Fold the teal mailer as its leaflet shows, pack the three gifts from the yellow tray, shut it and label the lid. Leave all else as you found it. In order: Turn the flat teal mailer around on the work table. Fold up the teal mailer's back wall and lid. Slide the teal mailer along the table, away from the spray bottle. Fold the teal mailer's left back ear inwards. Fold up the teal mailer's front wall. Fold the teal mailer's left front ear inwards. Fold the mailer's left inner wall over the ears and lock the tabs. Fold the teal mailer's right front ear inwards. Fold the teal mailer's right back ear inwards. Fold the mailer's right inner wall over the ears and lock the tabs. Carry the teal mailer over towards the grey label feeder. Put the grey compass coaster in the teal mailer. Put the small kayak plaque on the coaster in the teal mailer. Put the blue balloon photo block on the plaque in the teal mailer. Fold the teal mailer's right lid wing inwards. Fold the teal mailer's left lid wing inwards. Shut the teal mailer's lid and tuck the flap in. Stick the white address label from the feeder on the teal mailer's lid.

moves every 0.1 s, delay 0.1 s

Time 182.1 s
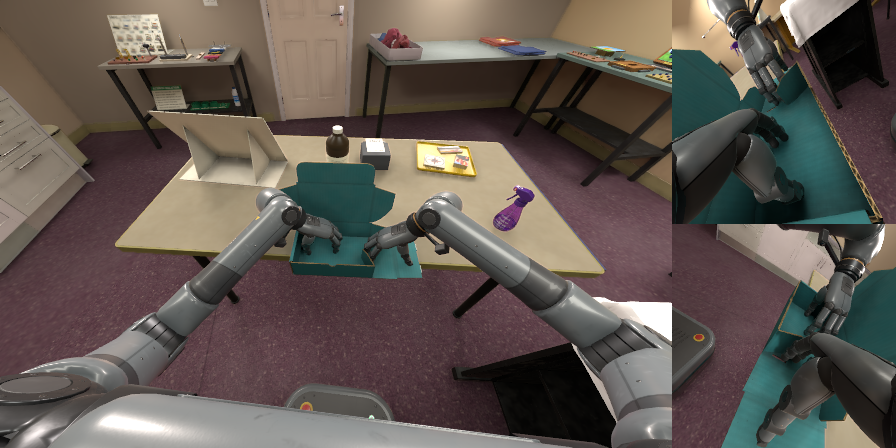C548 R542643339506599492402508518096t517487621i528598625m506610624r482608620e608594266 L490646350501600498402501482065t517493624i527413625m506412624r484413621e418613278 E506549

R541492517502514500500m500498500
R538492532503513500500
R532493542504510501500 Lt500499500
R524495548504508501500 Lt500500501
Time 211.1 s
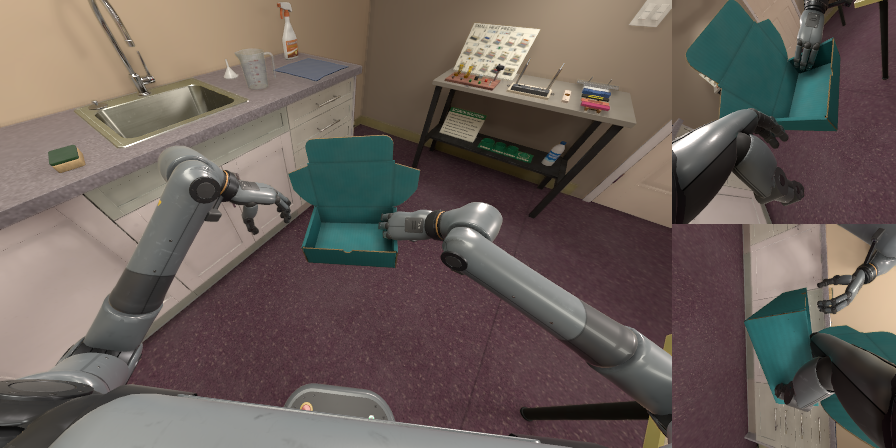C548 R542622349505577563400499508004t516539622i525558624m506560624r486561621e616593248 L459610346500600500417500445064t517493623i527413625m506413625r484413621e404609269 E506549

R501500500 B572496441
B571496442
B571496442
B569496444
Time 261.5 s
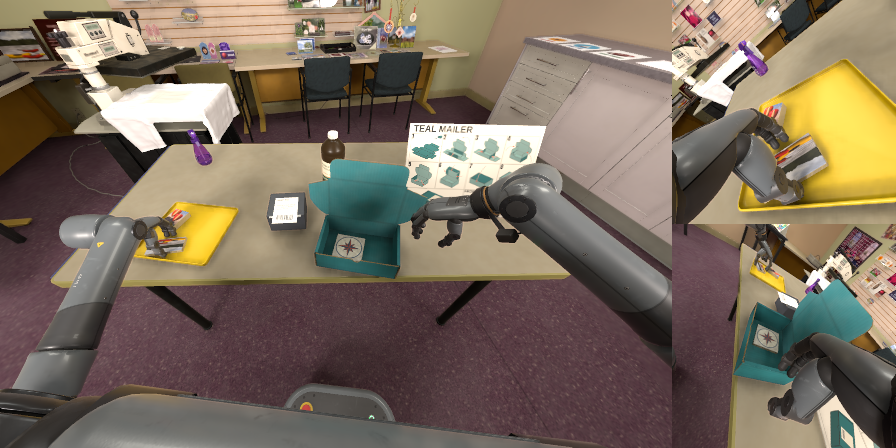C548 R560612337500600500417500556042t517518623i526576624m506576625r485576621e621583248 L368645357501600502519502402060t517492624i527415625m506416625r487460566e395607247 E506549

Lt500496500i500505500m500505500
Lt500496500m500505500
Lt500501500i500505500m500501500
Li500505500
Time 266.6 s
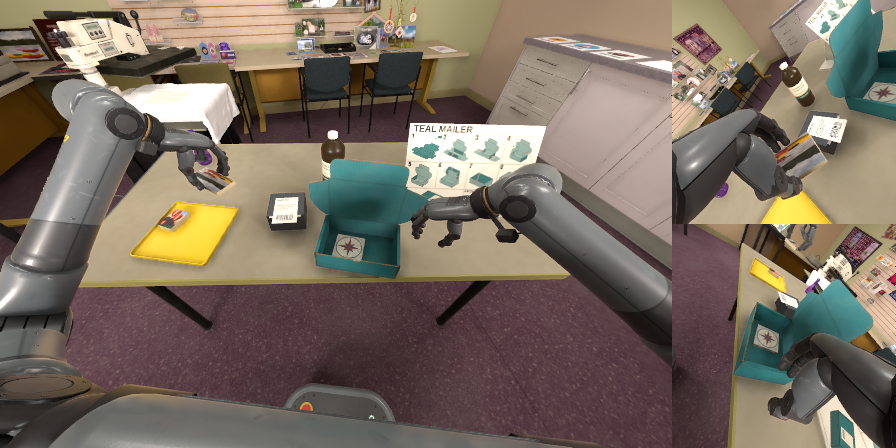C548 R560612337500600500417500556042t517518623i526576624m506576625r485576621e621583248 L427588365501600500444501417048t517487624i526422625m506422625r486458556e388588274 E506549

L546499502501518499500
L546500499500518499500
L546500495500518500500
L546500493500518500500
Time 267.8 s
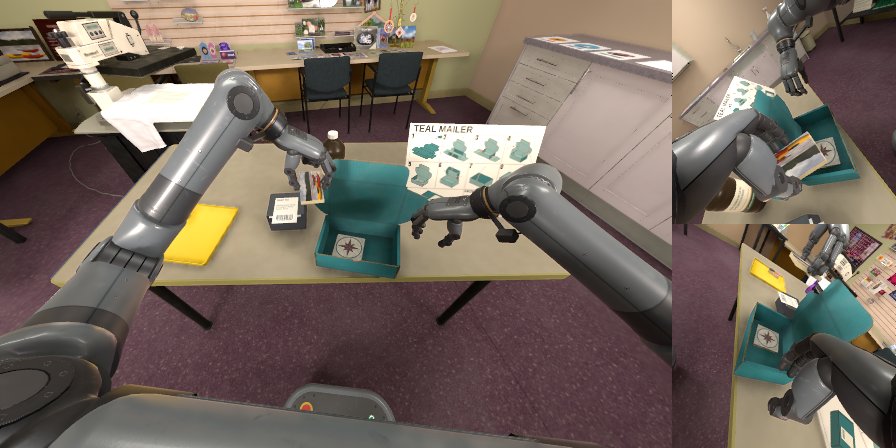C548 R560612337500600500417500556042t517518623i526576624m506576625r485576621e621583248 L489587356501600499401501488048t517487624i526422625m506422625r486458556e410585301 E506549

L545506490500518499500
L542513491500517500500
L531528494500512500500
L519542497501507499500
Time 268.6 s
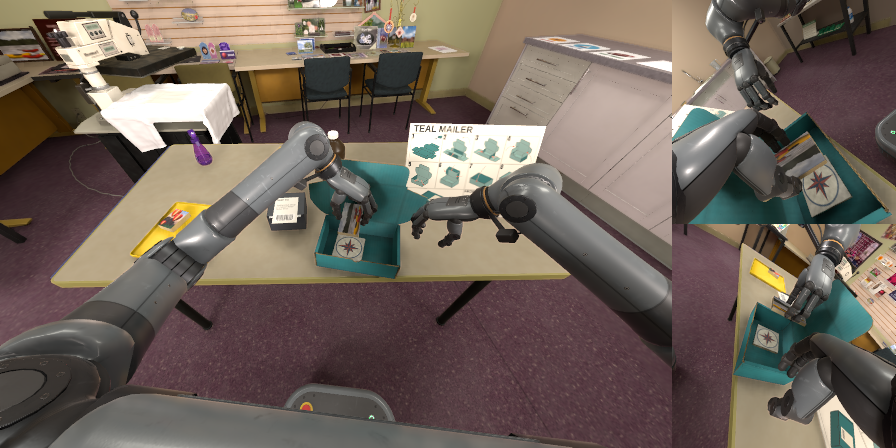C548 R560612337500600500417500556042t517518623i526576624m506576625r485576621e621583248 L511613351501600498402502520048t517487624i526422625m506422625r486458556e425592305 E506549

L500537500
L500532500
L500531500
L499532500
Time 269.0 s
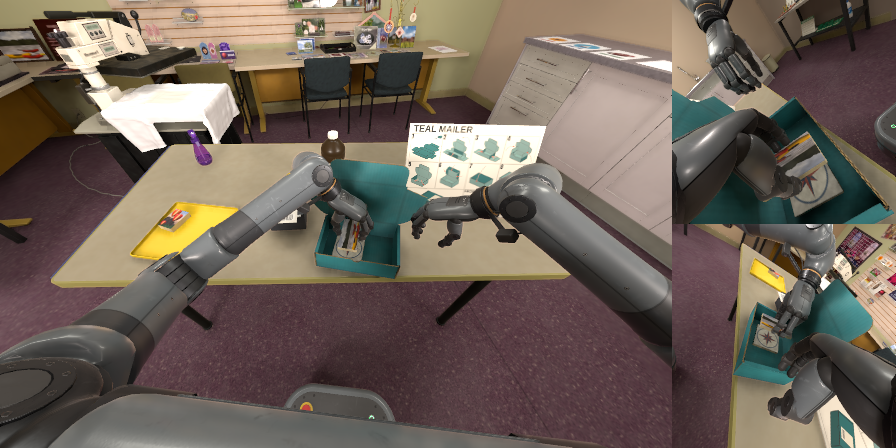C548 R560612337500600500417500556042t517518623i526576624m506576625r485576621e621583248 L511630351501600498402502519048t517487624i526422625m506422625r486458556e425597301 E506549

L500528501
L500524501
L500518500
L500513499
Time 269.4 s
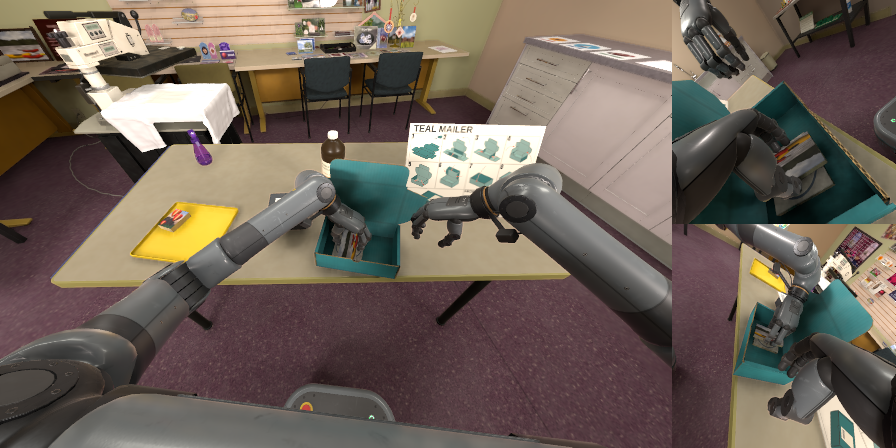C548 R560612337500600500417500556042t517518623i526576624m506576625r485576621e621583248 L511642351501600499402502519048t517487624i526422625m506422625r486458556e426601298 E506549

L500507500
L499505500
hold
hold
L499503500t500491499i500504499m500504499
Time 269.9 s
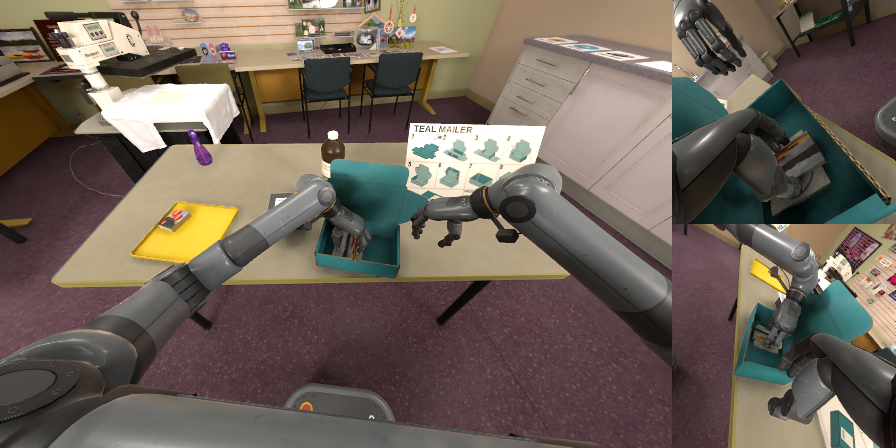C548 R560612337500600500417500556042t517518623i526576624m506576625r485576621e621583249 L511643352502600499402502519048t517488624i526423625m506422625r486458556e426602298 E506549

L499502500t499500500i500501500m500501500
L499501500t500501500i500499500m500499500
L499499500t500501500i500498500m500498500
L499492500t500501500i500498500m500498500
L500485500t500502500i500497500m500497500
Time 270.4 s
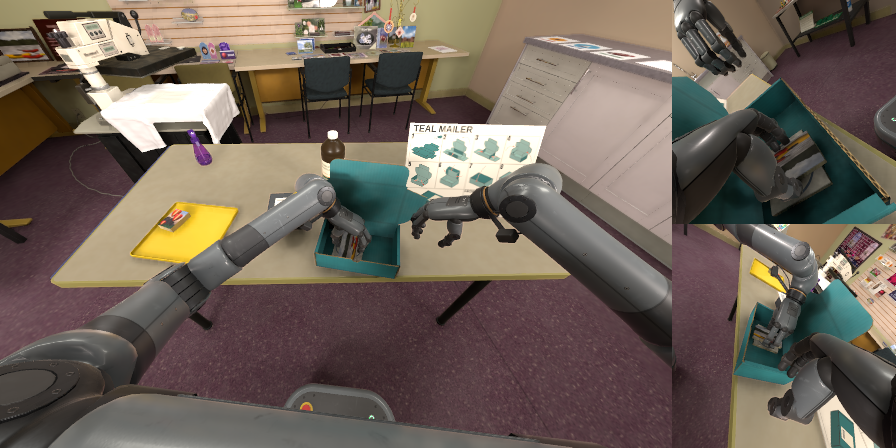C548 R559612337500600500417500556042t517518623i526576624m506576625r485576621e621583248 L511643351501600499402502519053t516490624i526421625m506420625r486458556e426602297 E506549

L500476499t500504500i501494500m500494500r500501504
L500469499t500502500m500495500r500502506
L500464499r500502508
L500465500i500499500
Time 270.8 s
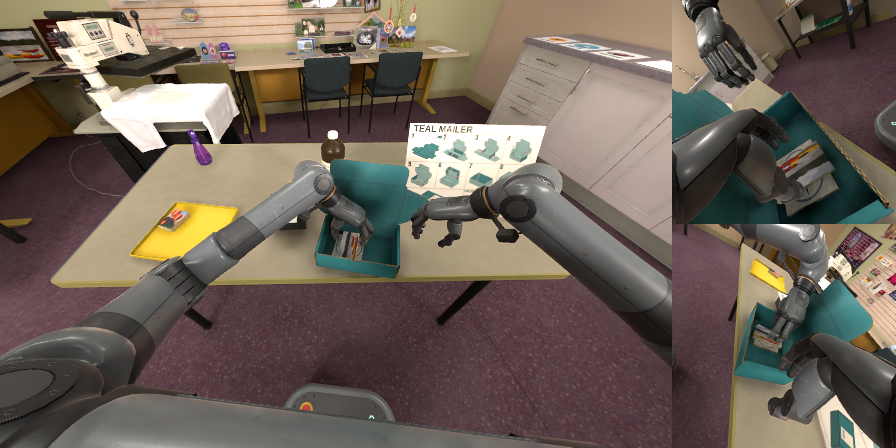C548 R560612337500600500417500556042t517518623i526576624m506576625r485576621e621583248 L511631351502600499402502519061t516492624i527415625m506415625r487459561e425599299 E506549

L500478500r500500504
Lr500500503
hold
hold
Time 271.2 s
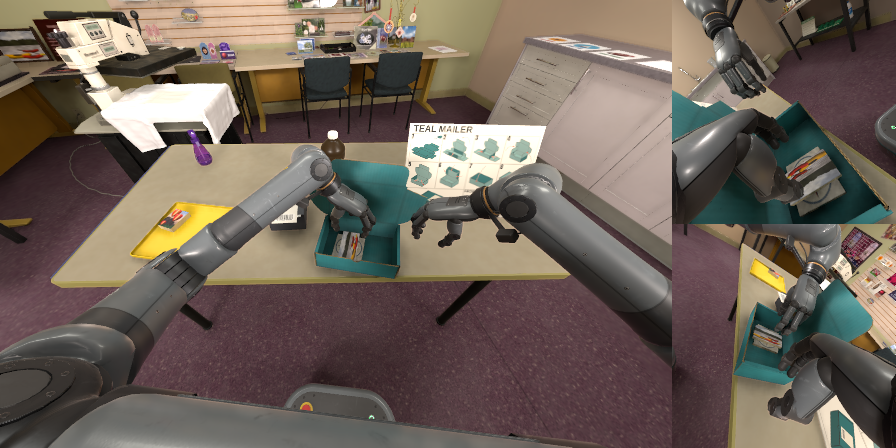C548 R560612337500600500417500556042t517518623i526576624m506576625r485576621e621583248 L511624351501600499402502519061t516492624i527415625m506415625r487460566e425596302 E506549

L500477499t500506500i501494500m500494500
L500454499t500511500i501489500m500488500
L500446499t501516499i501485500m500484500
L500446499t501516498i501485499m500484500
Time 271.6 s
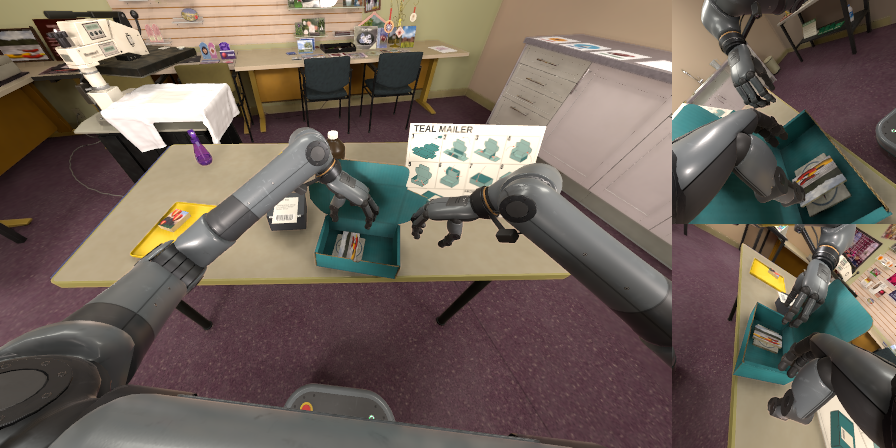C548 R560612337500600500417500556042t517518623i526576624m506576625r485576621e621583248 L511611351502600499402502519076t516499624i528407625m506407625r487460567e425593304 E506549

L500446499
L499447499
L496447500500499500500
L491449503500497500500
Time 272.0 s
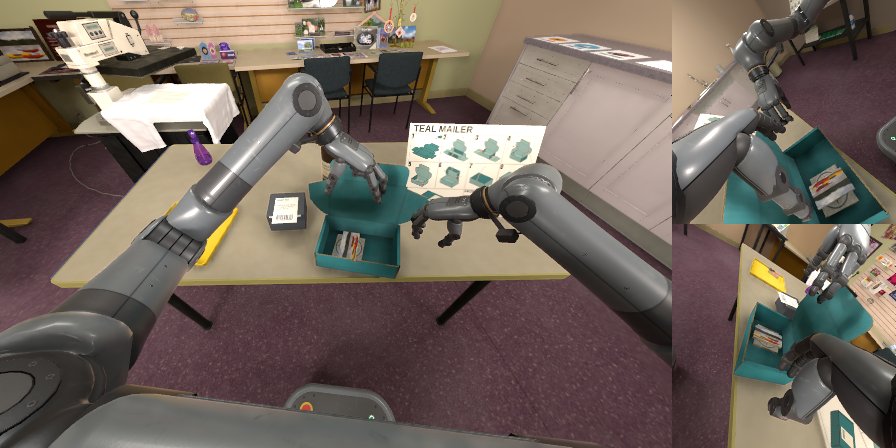C548 R560612337500600500417500556042t517518623i526576624m506576625r485576621e621583248 L511587351501600499402502519096t517513622i529395624m506394625r487460567e427583310 E506549

L480457508500494500500
L468466512500491500500
L458479516499488499500
L452491518499486499500e477501491
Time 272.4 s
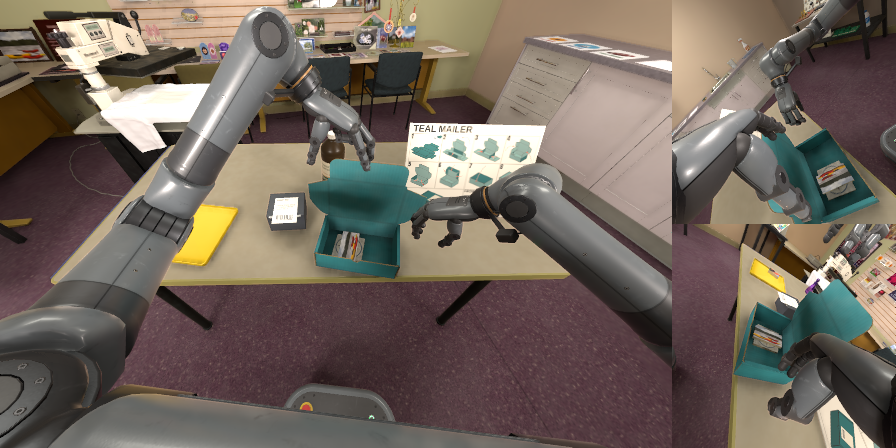C548 R559612337500600500417500556042t517518623i526576624m506576625r485576621e621583248 L500569356502600499400502508096t517513622i529394624m506394625r487460567e424574313 E506549

L450498520500485500500
L450500520500485501500
L451500519500485500500
L451500520500485500500
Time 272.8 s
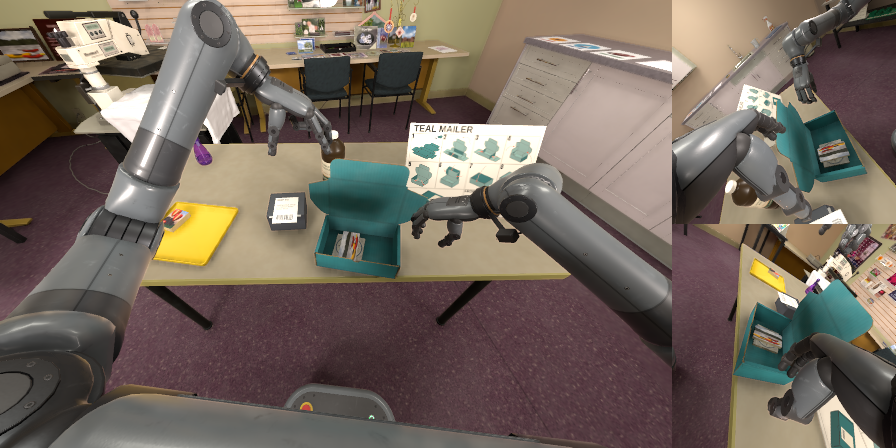C548 R560612337500600500417500556042t517518623i526576624m506576625r485576621e621583248 L478568365502600499401502485096t517513622i529395624m506394625r487460567e414574309 E506549

L451500520500485501500
L450500519500485501500
L450499517500485500500
L450500516500485500500
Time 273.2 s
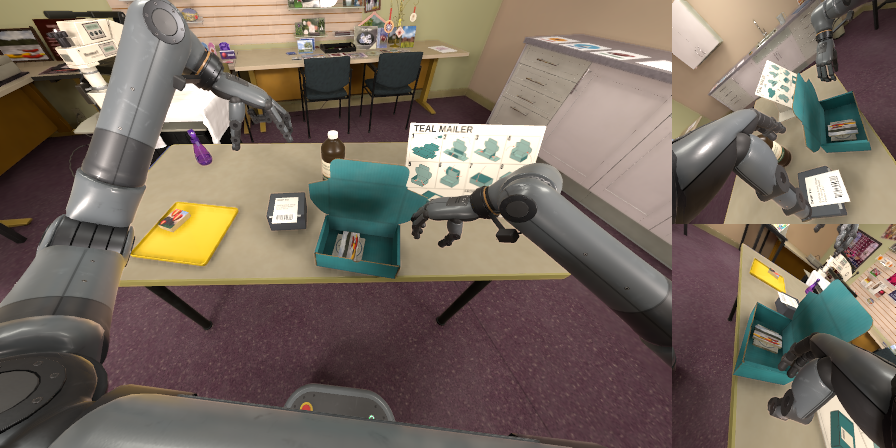C548 R560612337500600500417500556042t517518623i526576624m506576625r485576621e621583248 L456568373502600499407502463096t517513622i529395624m506394625r487460567e405573304 E506549

L450500513500486500500
L449500510500486500500
L448500507501486500500
L447500504500486501500
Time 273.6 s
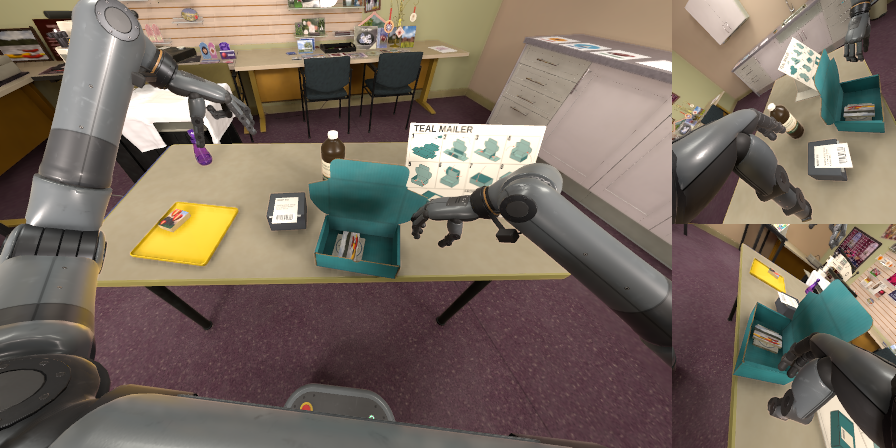C548 R560612337500600500417500556042t517518623i526576624m506576625r485576621e621583248 L434568379503600500418502443096t517513622i529395624m506394625r487460567e398572298 E506549

L447500502500486501500
L448499501500486500500
L448500501500486500500
L448500501500487500500
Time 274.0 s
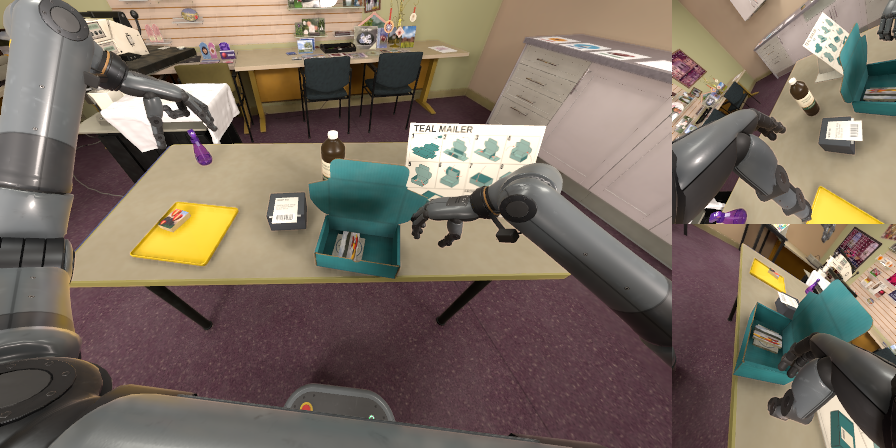C548 R560612337500600500417500556042t517518623i526576624m506576625r485576621e621583248 L410568380502600501432502427096t517513622i529395624m506394625r487460567e391570292 E506549

L448500501500487500500
L448500501500486501500
L448501501500486501500
L448503501500486500500
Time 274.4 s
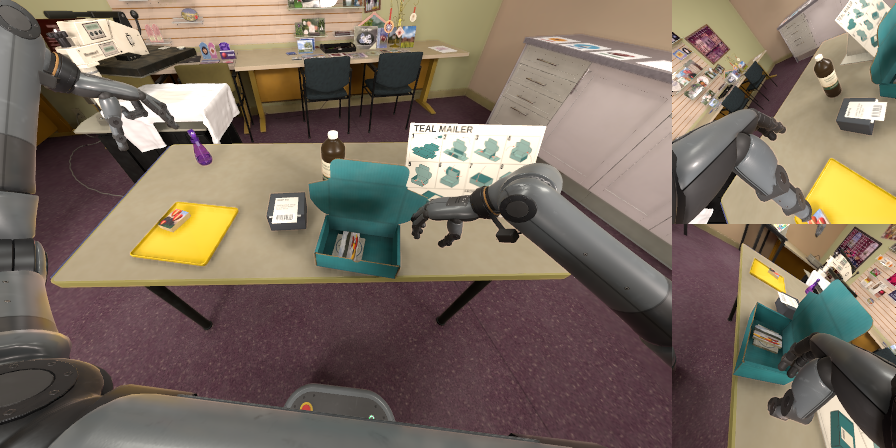C548 R560612337500600500417500556042t517518623i526576624m506576625r485576621e621583248 L386568381502600501449502414096t517513622i529395624m506394625r487460567e387567288 E506549

L452513502500487500500
L458524502500489501500
L470538502500492501500
L483547502500496500500
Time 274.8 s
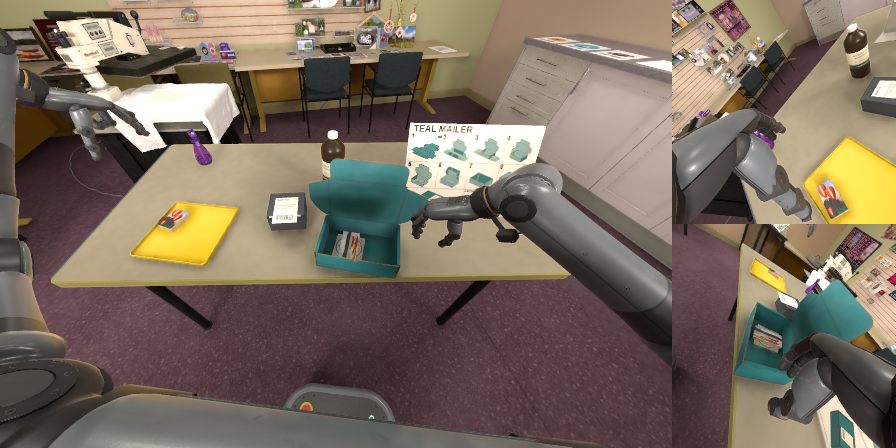C548 R560612337500600500417500556042t517518623i526576624m506576625r485576621e621583248 L366576382502600501466502406096t517513622i529395624m506394625r487460567e386565287 E506549

L493552501500498500500
L498553501
L500553501
L501553501
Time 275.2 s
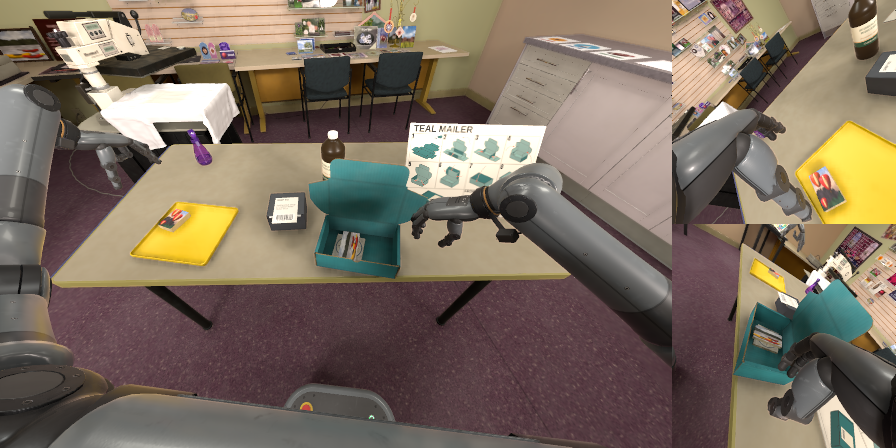C548 R560612337500600500417500556042t517518623i526576624m506576625r485576621e621583248 L363599382502600501468502405096t517513622i529395624m506394625r487460567e386574283 E506549

L501553500
L500553500
L500553501
L500549501
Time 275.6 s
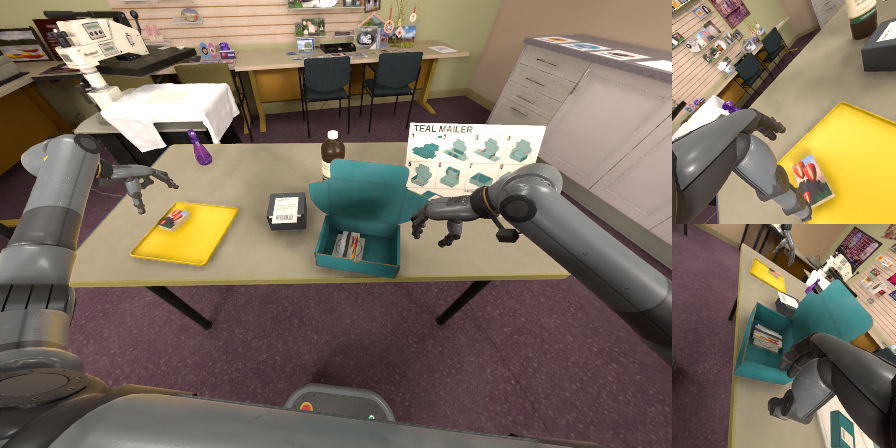C548 R560612337500600500417500556042t517518623i526576624m506576625r485576621e621583248 L363623382502600501468502405096t517513622i529395624m506394625r487460567e389584280 E506549

L500530500500500501500
L501509500
hold
L500499499
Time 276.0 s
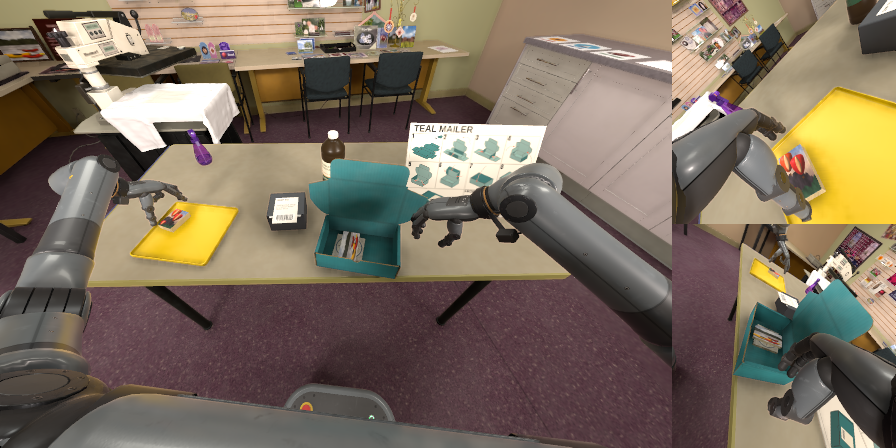C548 R560612337500600500417500556042t517518623i526576624m506576625r485576621e621583248 L363634382501600501468501405096t517513622i529395624m506394625r487460567e391588281 E506549

hold
hold
hold
hold
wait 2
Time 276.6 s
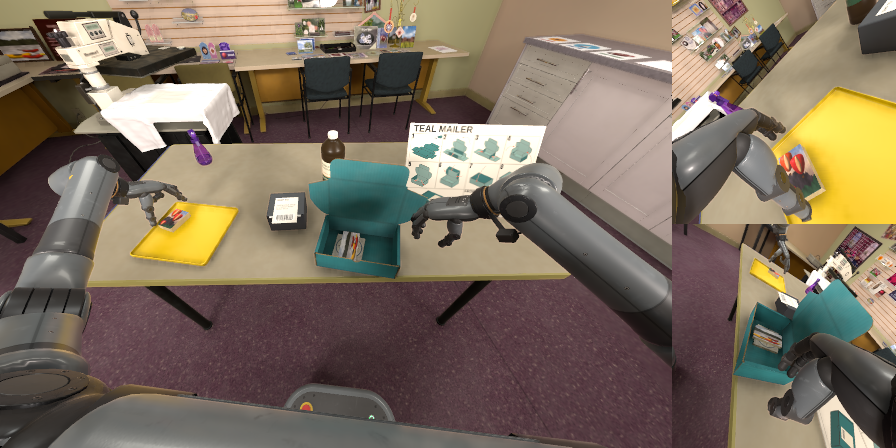C548 R560612337500600500417500556042t517518623i526576624m506576625r485576621e621583248 L363633382501600501468501405096t517513622i529395624m506394625r487460567e391588280 E506549

hold
L498512502500501500500
L496523503
L498524502500501500500
L499519501
